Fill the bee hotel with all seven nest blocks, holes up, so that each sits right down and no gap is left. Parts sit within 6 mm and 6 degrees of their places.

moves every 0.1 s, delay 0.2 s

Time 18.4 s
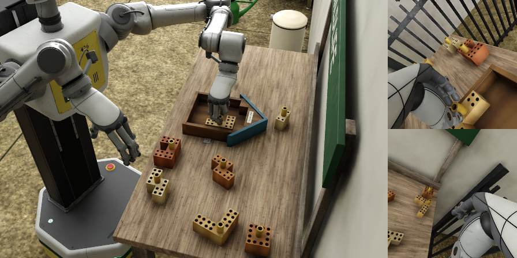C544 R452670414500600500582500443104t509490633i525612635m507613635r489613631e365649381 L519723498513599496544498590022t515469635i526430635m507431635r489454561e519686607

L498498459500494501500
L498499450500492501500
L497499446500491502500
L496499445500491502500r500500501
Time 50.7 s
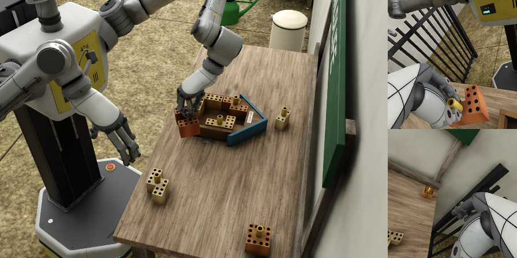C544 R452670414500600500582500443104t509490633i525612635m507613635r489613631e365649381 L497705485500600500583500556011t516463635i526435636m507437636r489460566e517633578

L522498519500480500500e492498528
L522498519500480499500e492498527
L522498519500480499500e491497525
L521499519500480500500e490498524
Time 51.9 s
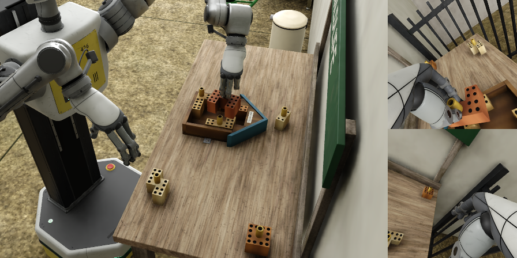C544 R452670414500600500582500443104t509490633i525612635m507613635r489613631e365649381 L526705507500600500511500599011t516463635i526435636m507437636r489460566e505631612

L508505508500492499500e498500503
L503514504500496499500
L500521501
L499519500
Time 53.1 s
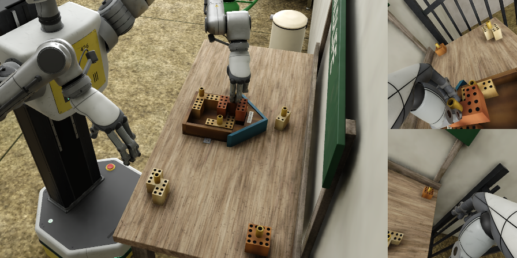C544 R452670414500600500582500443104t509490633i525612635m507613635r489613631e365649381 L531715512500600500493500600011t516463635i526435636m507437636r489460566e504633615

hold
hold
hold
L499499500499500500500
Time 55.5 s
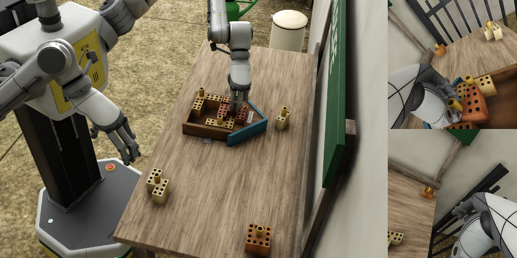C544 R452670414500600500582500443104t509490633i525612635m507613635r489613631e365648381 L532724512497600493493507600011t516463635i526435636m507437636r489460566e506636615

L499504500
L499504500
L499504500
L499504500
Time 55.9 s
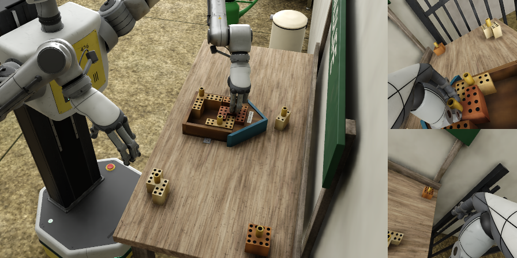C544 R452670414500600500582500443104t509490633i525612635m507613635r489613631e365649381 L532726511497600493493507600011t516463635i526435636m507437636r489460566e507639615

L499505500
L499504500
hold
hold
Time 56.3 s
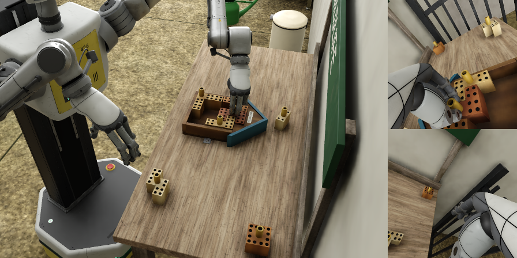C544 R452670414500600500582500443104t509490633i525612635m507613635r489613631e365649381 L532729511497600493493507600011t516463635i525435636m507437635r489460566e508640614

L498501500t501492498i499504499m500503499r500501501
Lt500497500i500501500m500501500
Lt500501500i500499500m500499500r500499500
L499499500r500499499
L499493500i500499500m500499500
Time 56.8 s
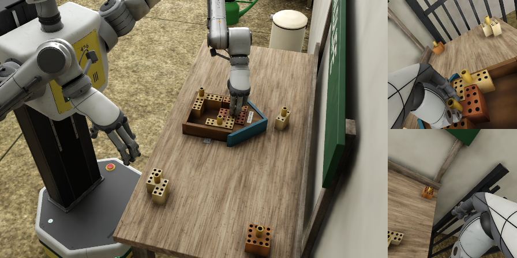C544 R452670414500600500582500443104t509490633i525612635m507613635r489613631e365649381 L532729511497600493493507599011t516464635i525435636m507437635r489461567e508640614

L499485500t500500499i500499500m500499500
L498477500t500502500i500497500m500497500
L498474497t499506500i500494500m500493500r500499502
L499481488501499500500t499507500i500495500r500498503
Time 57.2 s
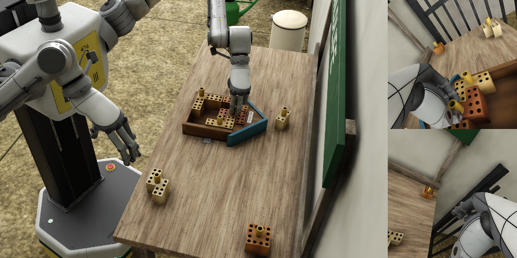C544 R452670414500600500582500443104t509490633i525612635m507613635r489613631e365649381 L532726511497600493493507599015t516465635i526433636m507435636r489460566e507639615

L501490476501497500500t499504500r500498504e509489475
L503498461501495500500t500500499e515486459
L504499450501493499500r500499502
L503500444501492499500t500499500i500501500
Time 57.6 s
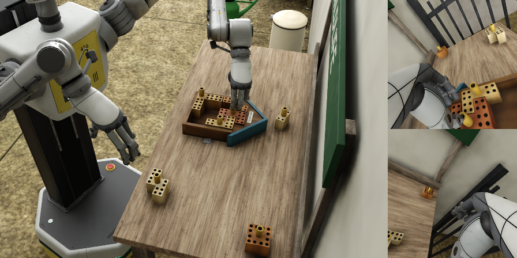C544 R452669414500600500582500443104t509490633i525612635m507613635r489613631e365649381 L532719507497600493491506599027t515472635i526428636m507429636r489458569e508636612

L502499443500492499500
L503499443500493499500
L504499443500493499500
L504499443500492499500
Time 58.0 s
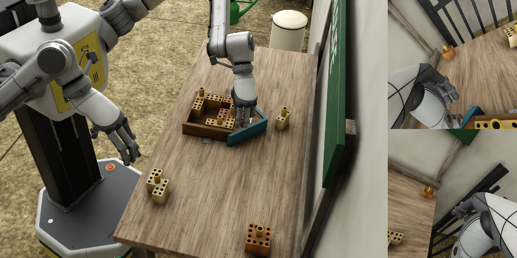C544 R452670414500600500582500443104t509490633i525612635m507613635r489613631e365649381 L534719485498600495481504598026t515471634i526428636m507428636r489457571e514633591

L504499443500492499500e506507444
L503498443500492499500e502505442
L503499443500492499500e498506441
L504499443500492499500
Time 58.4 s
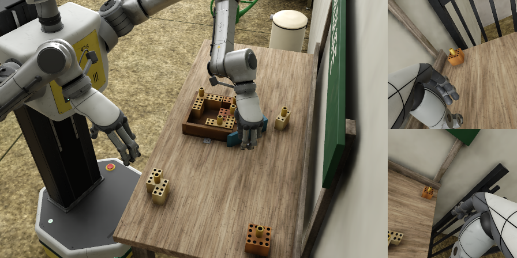C544 R452670414500600500582500443104t509490633i525612635m507613635r489613631e365649381 L536719461499600497471503596025t515470634i526429636m507428636r489457571e518634569

L504500444500492499500
L504499444500492499500
L504499444500492499500e484515440
L505498443500492499500
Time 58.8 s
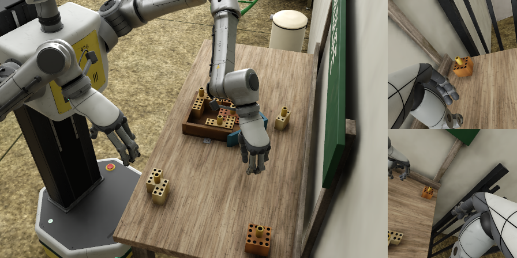C544 R452670414500600500582500443104t509490633i525612635m507613635r489613631e365648381 L537719437499600498460501592025t515470634i526429636m507428636r489457571e516637545

L505498443500492499500
L505499444500493499500
L505500447500493499500
L503501456500494499500
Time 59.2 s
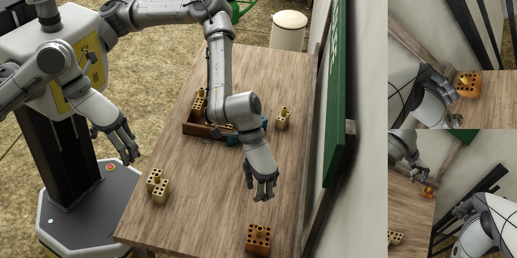C544 R452670414500600500582500443104t509490633i525612635m507613635r489613631e365648381 L539719414499600499451500587025t515470634i526429636m507428636r489457571e509644521

L502504469500495499500
L501507484
L500509496
L501507502
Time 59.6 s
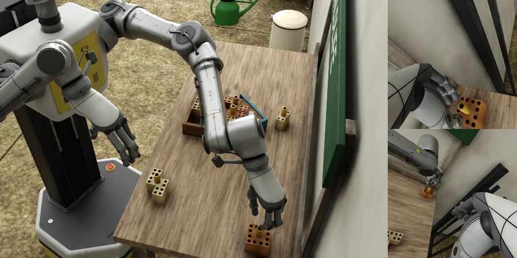C544 R452670414500600500582500443104t509490633i525612635m507613635r489613631e365648381 L541720395499600500444499583025t515470634i526429636m507428636r489457571e496659499

L500502503
hold
hold
hold
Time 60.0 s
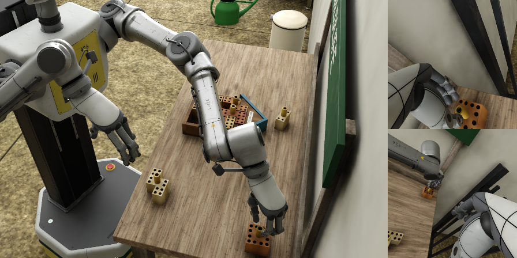C544 R452670414500600500582500443104t509490633i525612635m507613635r489613631e365648381 L541723393499600500443500582025t515470634i526429636m507428636r489457571e494663497

hold
L499499504
L499499506
hold
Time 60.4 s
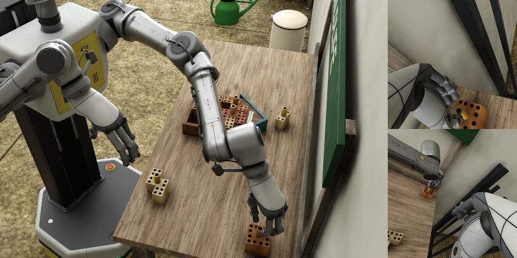C544 R452670414500600500582500443104t509490633i525612635m507613635r489613631e365648381 L541723393500600500443500582025t515470634i526429636m507428636r489457571e494662497

hold
hold
L499500503t500499500i500502500m500501500
L498507502500499500500t501496500i500506500m500505500
L498514502t501494500i500507500m500506500
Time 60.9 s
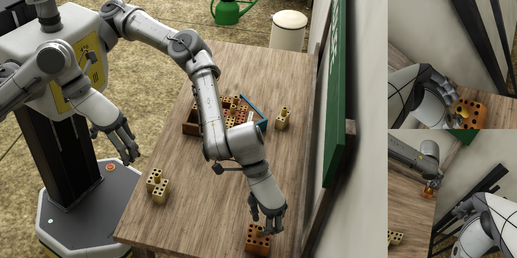C544 R452670414500600500582500443104t509490633i525612635m507613635r489613631e365648381 L541723394500600500443500582025t515470634i526429636m507428636r489457571e495661498

L498518502i500507500m500506500e495513494
L499517503t501495500i500507500m500506500
L499511503t500499500i500502499m500506500
Lt500498499i499504498m500502499
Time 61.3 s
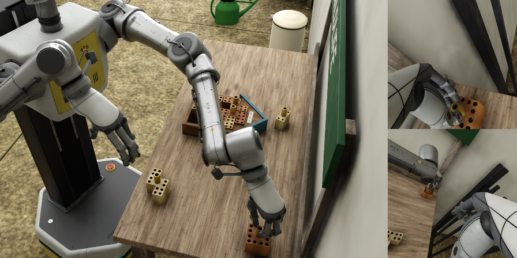C544 R452670414500600500582500443104t509490633i525612635m507613635r489613631e365648381 L541728393500600500442500582014t516465635i526435636m507434636r489457571e494664497

Lt501492498i499505498m499502498r500500499
Lt501486496i499507498m499503497r500500497
Lt501488497i499506499
Lt501489497m500503499r500500497
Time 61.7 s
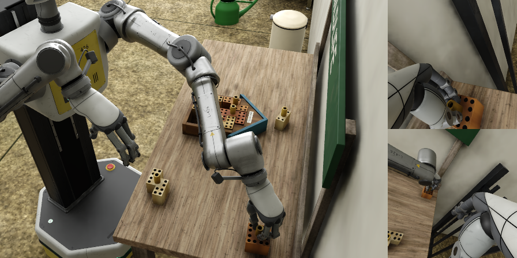C544 R452670414500600500582500443104t509490633i525612635m507613635r489613631e365648381 L541731394500600500442500582012t516466635i526437636m507437635r489457571e494665497

Lt501489497i498507498r500500497
Lt501489497r500500497
Lr500502499
hold
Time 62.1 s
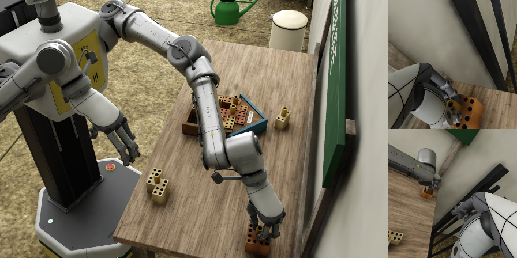C544 R452670414500600500582500443104t509490633i525612635m507613635r489613631e365648381 L541731394500600500442500582011t516465635i526437636m507438635r489457567e494665497

hold
Lr500502501
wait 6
L498494503
L498488504500501499500
L496476510500503499500
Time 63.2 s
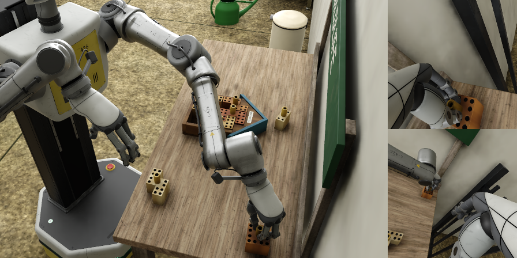C544 R452670414500600500582500443104t509490633i525612635m507613635r489613631e365648381 L541731394500600500442500582011t516465635i526438636m507438635r489460567e494665497

L493467519500507500500
L490459531500511500500e523458536
L487458540500515501500e525458546
L485460545500517501500e524463550
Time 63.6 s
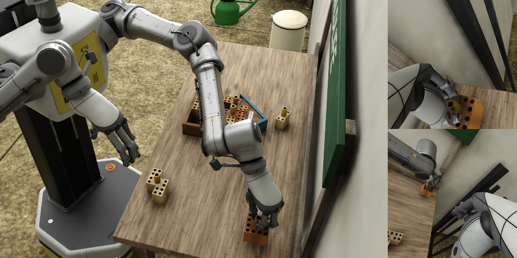C544 R452670414500600501582500443104t509490633i525612635m507613635r489613631e365648381 L540721398501600500448500585011t516465635i526437636m507437635r489460567e499657502

L484467545500518501500e522474549
L484478544500518501500e520484546
L485489544500518501500e519492544
L485496544500517501500
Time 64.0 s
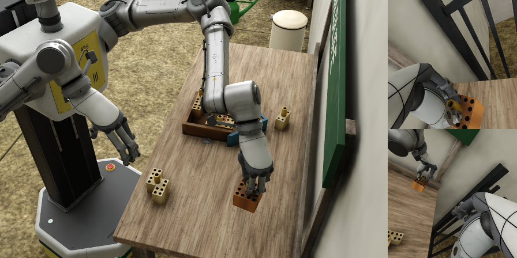C544 R452670414500600500582500443104t509490633i525612635m507613635r489613631e365648381 L534707415501600500469501595011t516465635i526437636m507437635r489460567e508640523

L485498544501517501500
L485499544501518501500
L485499544501518501500
L485499544500518501500e511509538
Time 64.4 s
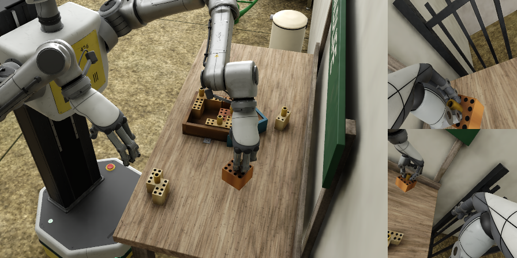C544 R452670414500600501582500443104t509490633i525612635m507613635r489613631e365648381 L528705432501600499493501600011t516465635i526437636m507437635r489460567e515637542

L485499544500518501500e508508537
L485499544501518501500e507509535
L485499544501517501500e506510534
L485499544501517501500e505511533
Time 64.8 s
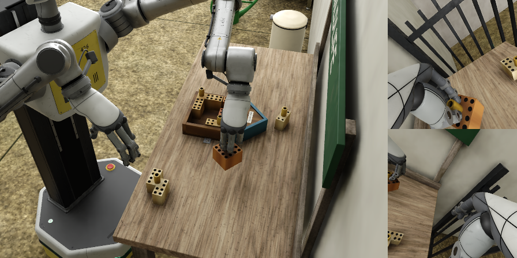C544 R452670414500600500582500443104t509490633i525612635m507613635r489613631e365649381 L522705450501600499518501598011t516465635i526437636m507437635r489460567e520639559

L485499544501518501500e503511532
L485499543500518501500e502511530
L485499543500518501500e500509530
L485499543501518501500
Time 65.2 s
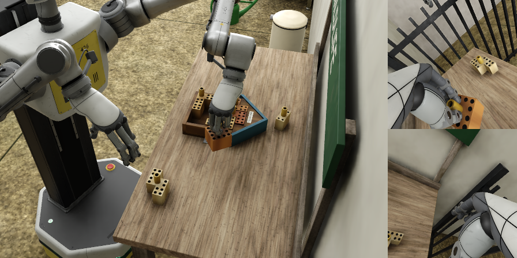C544 R452670414500600500582500443104t509490633i525612635m507613635r489613631e365649381 L516705467501600499542501591011t516465635i526437636m507437635r489460567e521642574

L484499543501518501500
L484500543501518501500
L485501543501518501500
L485505543501518501500e495505524
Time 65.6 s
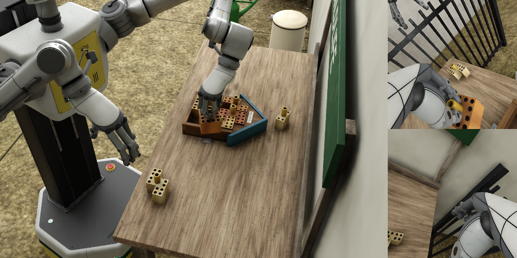C544 R452670414500600500582500443104t509490633i525612635m507613635r489613631e365649381 L510705484500600499563501578011t516465635i526437636m507437635r489460567e520645587

L485510542501517501500
L486517538501515501500
L489520531501513500500
L493516519501508500500
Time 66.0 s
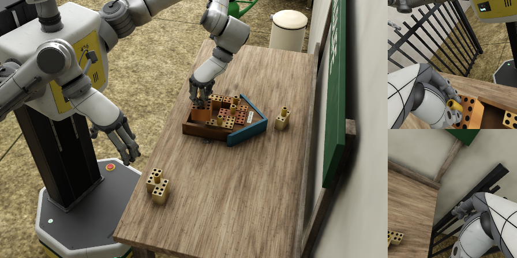C544 R452670414500600500582500443104t509490633i525612635m507613635r489613631e365649381 L504708501500600499580501560011t516465635i526437636m507437635r489460567e518647599

L496509508
hold
L499500501
hold
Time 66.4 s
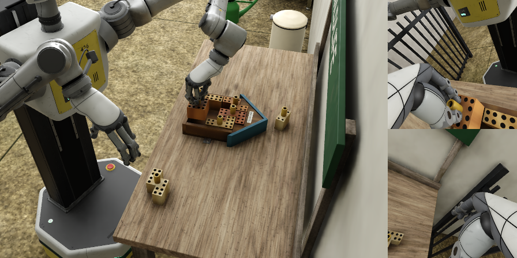C544 R452670414500600500582500443104t509490633i525612635m507613635r489613631e365649381 L501714508500600500585501553011t516465635i526437636m507437635r489460567e517650604

hold
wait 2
L499499499
L499499498
L500499498
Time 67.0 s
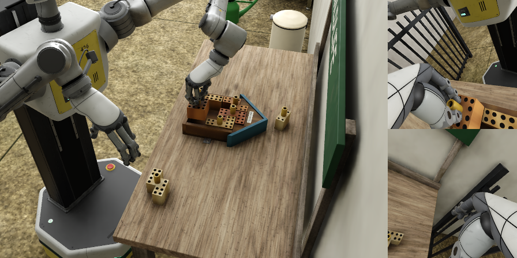C544 R452670414500600500582500443104t509490633i525612635m507613635r489613631e365649381 L501715508500600500585500553011t516465635i526437636m507437635r489460567e517650604

hold
L499499500
hold
L499499501499501500500
L499501500499501501500
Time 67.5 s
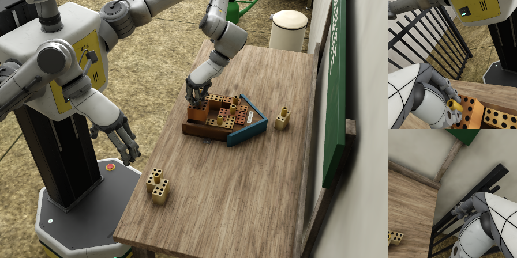C544 R452670414500600500582500443104t509490633i525612635m507613635r489613631e365649381 L502715507500600500585500553011t516465635i526437636m507437635r489460567e517650603

L499503500499500502500
L499504500
L499505501
L499505501
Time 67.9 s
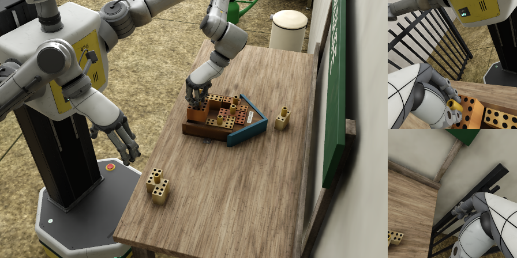C544 R452670414500600500582500443104t509490633i525612635m507613635r489613631e365649381 L502715507498600499585502552011t516465635i526437636m507437635r489460567e518651603

L499505501
L499504500
L499505500
L499505500
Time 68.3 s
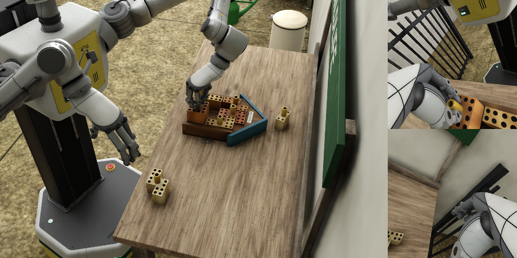C544 R452670414500600500582500443104t509490633i525612635m507613635r489613631e365649381 L502718507498600499585503552011t516465635i526437636m507437635r489460567e518652603

L499505501e501499496
L498504501e501500496
L498504501e502503496
L499505500e502503497
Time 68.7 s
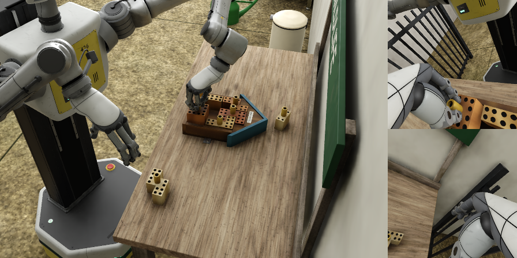C544 R452670414500600500582500443104t509490633i525612635m507613635r489613631e365649381 L502720507498600499585503552011t516465635i526437636m507437635r489460567e518653602

L499505500
L499505500
L499504500
L499505501
